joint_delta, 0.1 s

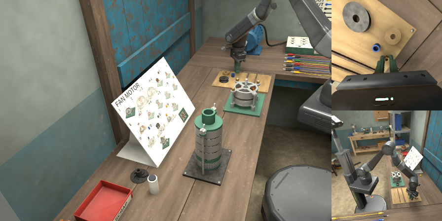R joints 1 55 77 0 47 -59, 619 -80 31, 0 0 -100, 84 -54 0, 13. Torso joints 470. Base. Camera -145 1156 726, 63 -54 -56, -69 -72 -9

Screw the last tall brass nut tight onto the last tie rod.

R489464522500514484488 B500500500
